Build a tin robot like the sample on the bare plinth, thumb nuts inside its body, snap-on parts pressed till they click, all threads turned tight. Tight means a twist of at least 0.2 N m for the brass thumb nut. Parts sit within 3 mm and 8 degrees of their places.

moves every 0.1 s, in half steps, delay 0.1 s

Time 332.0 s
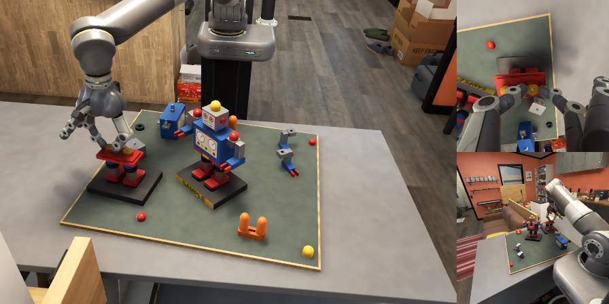C537 R430649451498600501408498539019t500478675i530616665m500520677r470618663e493557524

R500504500500520500500i500492505r500492505
R500506502500536500500i500495503r500492505
R500506502500544500500r500492505
R500506502502544500500i500496502r500492505
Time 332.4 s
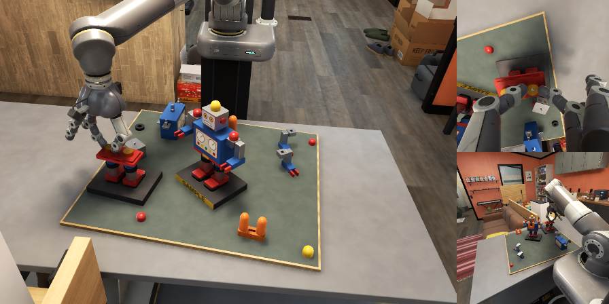C537 R430649451498600501414498551019t500478675i530606671m500520677r470608669e493558524

R502508502502528500500t500520492i500495503m500470486r500492505
Rt500515494m500479491r500495503
Rt500508497m500482492r500498500
hold
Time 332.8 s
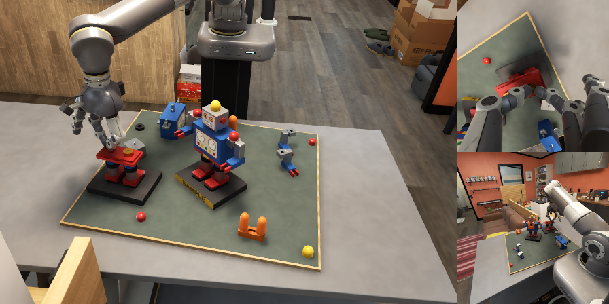C537 R429648451498600501427498568004t500486672i530602673m500513675r470599675e494559523

R504514499502494498500t500509496i500501499m500481491r500502499
R504510499502464498500t500503499i500507496m500488495r500509496
R504504499502436500500t500493502i500516489m500502501r500518489
R504506499500450500500t500486503i500519486m500512503r500518488
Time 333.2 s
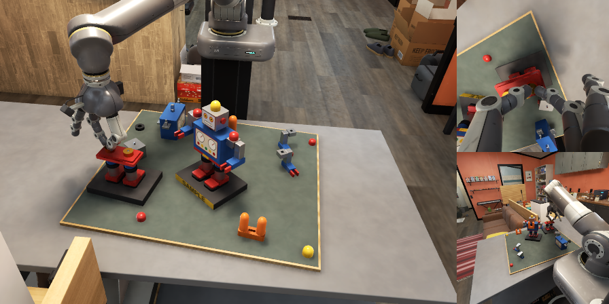C537 R429648451499600501419498559005t500485672i530603673m500513675r470602673e493558524

R504508499500480500500t500485504i500517487m500514503r500514489
Rt500483504m500516503r500511491
Rt500483504m500506501
Rt500489502
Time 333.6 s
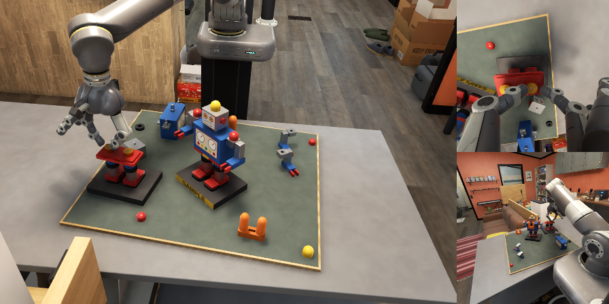C537 R430648451498600501408498540028t500475675i530624658m500526678r470620660e492557525

Rt500498501m500499500
Rm500499500
hold
Rt500501500
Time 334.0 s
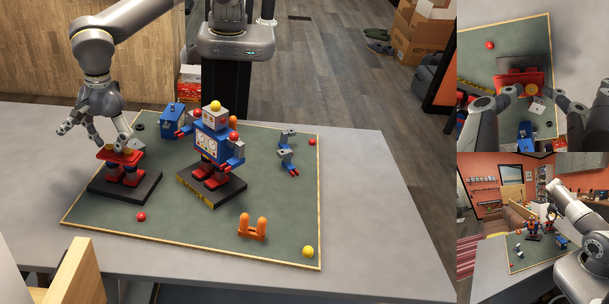C537 R430648451498600501408498540035t500469676i530625657m500528678r470624657e492557525

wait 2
R502502500t500506500m500495500
R500504500
R500504500t500506500m500495500
Rt500506500m500495500
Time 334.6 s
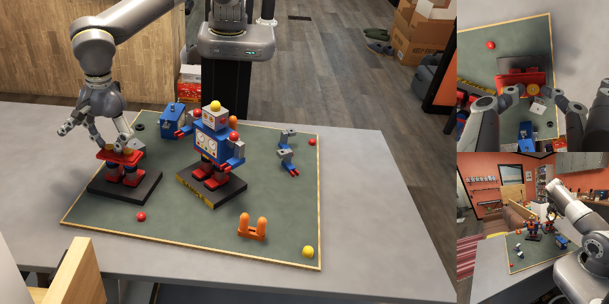C537 R430649451498600501408498540027t500474676i530625657m500524678r470624657e492557525

Rt500506500m500499500
Rt500504499m500494498
Rt500512495i500496503m500480492r500495504
Rt500519491i500493506m500468485r500493506
Rt500522490i500492506m500465483r500492506
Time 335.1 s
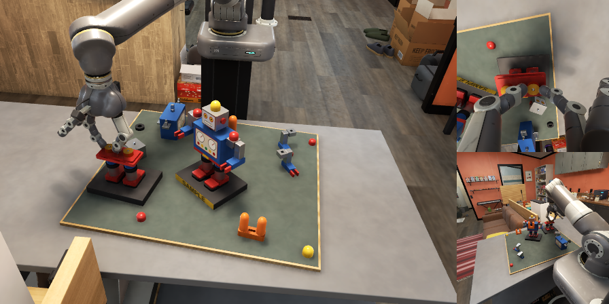C537 R430649451499600501408498540021t500478676i530623659m500522678r470622659e492557525

Ri500492506r500492506
R498502502500504500500i500492506m500466484r500492506
R498504502500520500500i500492505r500492505
R498506502500536502500i500492505r500492505
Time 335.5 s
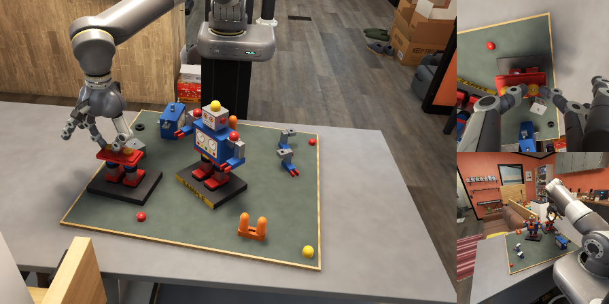C537 R430649451499600501410498543019t500478675i530613666m500521677r470612666e492557525

R498506500500544502500i500492505r500492505
R500506502502542500500i500492505r500492505
R500508502502526500500i500492505r500492505
R500512500500510500500t500517494i500492504m500476490r500492504
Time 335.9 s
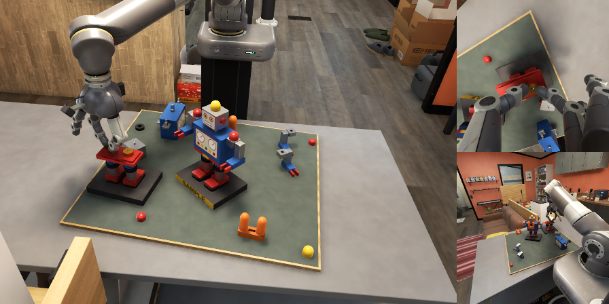C537 R430648451498600501426498567005t500485673i530603672m500514675r470603672e494559523

hold
R504516497502500500500
Rt500511495m500477489
Rt500512494m500476488
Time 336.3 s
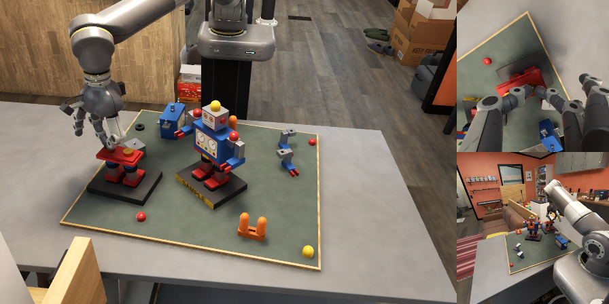C537 R430648451498600501427498569004t500487673i530597675m500514675r470596675e494559524

R502516500502494500500
R502510500502462500500t500506497i500507496m500484492r500507496
R502506500502432500500t500494501i500519489m500500499r500517490
R504506499500448500500t500486503i500521487m500512502r500526483
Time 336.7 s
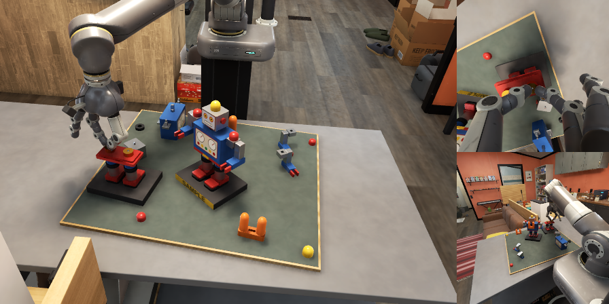C537 R430647451498600501416498554005t500486673i530600674m500514675r470599674e493558524

R504510499500480500500t500484503i500516489m500514503
Rt500482504i500512490m500515503r500513490
Rt500484504m500506502
Rt500494501m500501500
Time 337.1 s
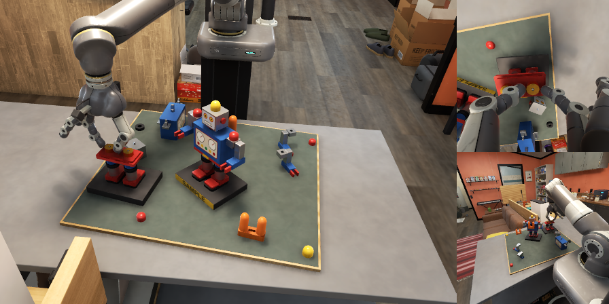C537 R430649451498600501408498540033t500472675i530621660m500528678r470623658e492557525

Rt500497501
hold
Rt500499501i500501500
hold
hold
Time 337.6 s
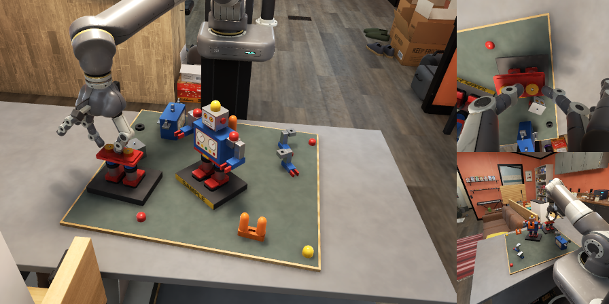C537 R430649451498600501408498540034t500470676i530625656m500527678r470624657e492557525

R502502500t500505500m500496500
R500504500500500498500t500506500
R500504500m500496501
Rt500506500m500496500
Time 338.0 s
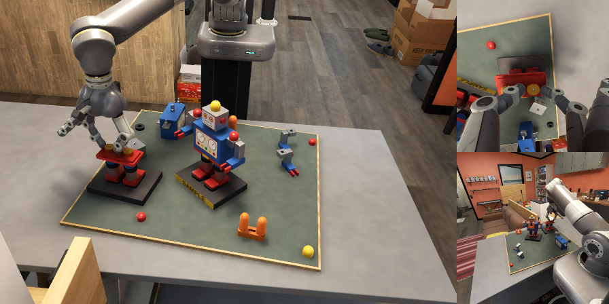C537 R430649451499600501408499540027t500474676i530625657m500524678r470624657e492557525

Rt500506500m500499500
Rt500506500
Rt500508497i500498502m500487495r500498502
Rt500515493i500495505m500473489r500494505
Rt500521490i500491508m500463483r500493506
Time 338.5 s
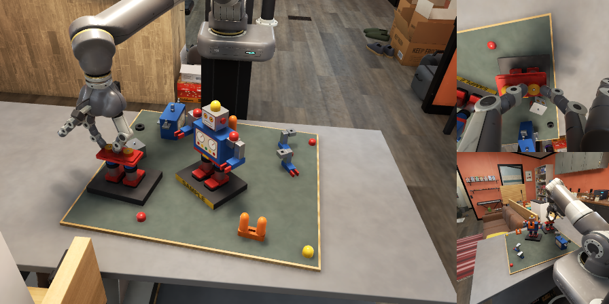C537 R430649451499600501408499539022t500478676i530624658m500523678r470623658e492557525

Ri500491507m500465484r500492506
R498502502502502502500t500521490i500492506r500492506
R498504502502518502500i500492506r500492506
R498506502500536500500i500492505r500492505
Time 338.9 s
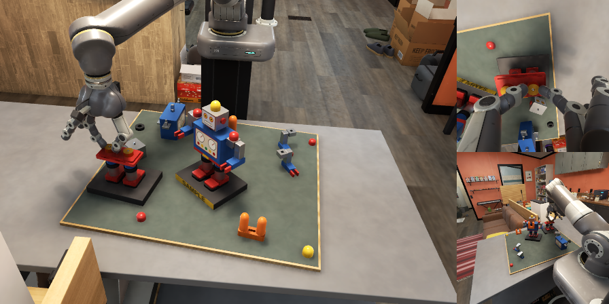C537 R430649451498600501409498542019t500479675i530614666m500521677r470614665e492557525

R498506502500546500500t500521491i500492505r500492505
R498506502500544500500r500492505e512516490
R500508502500526500500i500494504m500468485r500492505
Rt500514495i500494503m500479491r500492504
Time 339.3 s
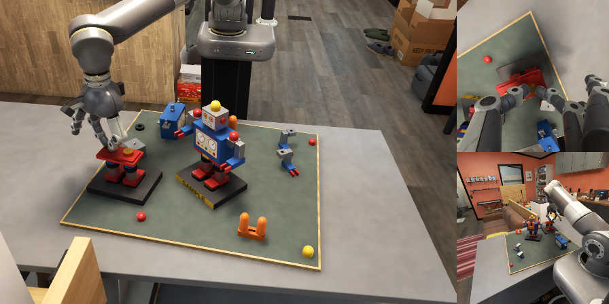C537 R429648451498600501426498567003t500486672i530605671m500513675r470605671e494559523

R504516499502502500500t500511496i500497502m500479491
Rm500478490
Rt500512495i500499500m500477489r500498501
R504514499502494498500i500499500r500499500
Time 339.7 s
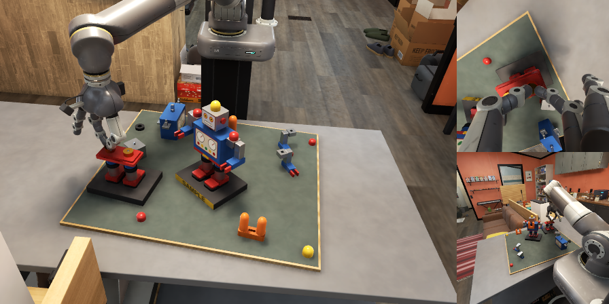C537 R430648451498600501427498568003t500487672i530602674m500513675r470598675e494559523

R504510499502464498500t500506497i500506496m500485493r500507497
R504506499502436500500t500494501i500516490m500501500r500517490
R504506499500450500500t500486503i500516490m500512502r500522487
R504510499t500484504i500516489m500514503r500518488
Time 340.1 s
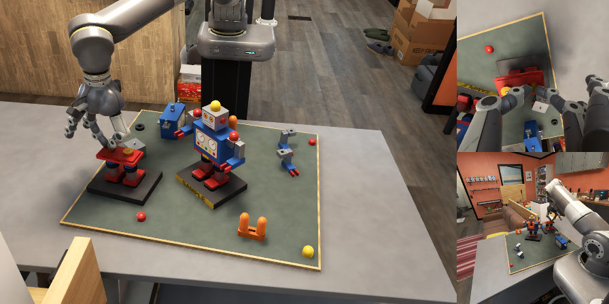C537 R430647451498600501410498544006t500485672i530610668m500515675r470608670e493558524

Rt500482504i500512490m500515503r500513490
R500506500t500485503m500506501
Rt500495501m500501500r500503497
Rt500496501i500505496
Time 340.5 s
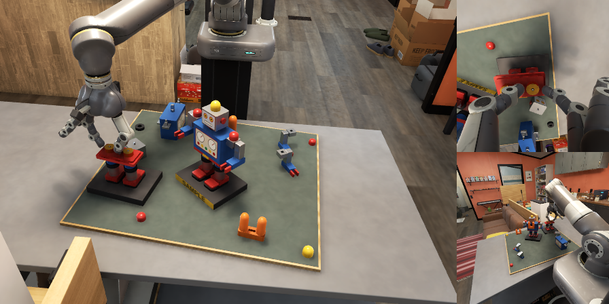C537 R430649451499600501409498541035t500470676i530621660m500528678r470623659e493557524

Rt500498501r500502498
Ri500503497m500499500r500504496
hold
Rt500498500
hold
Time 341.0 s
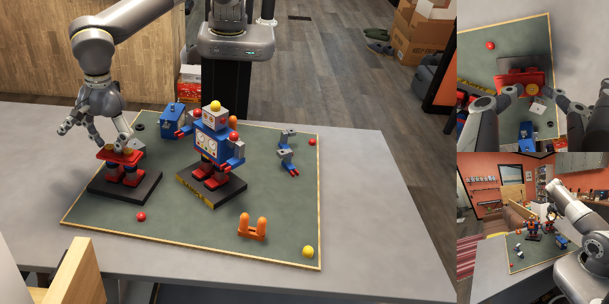C537 R430648451499600501409498541034t500470676i530625657m500527678r470622660e493557524

Rt500499500
hold
Rt500503500m500496500r500503497
R500502500t500504500m500495500
R500504500t500505500
R498502500502500502500t500505500m500495500
R498502500t500505500m500501500
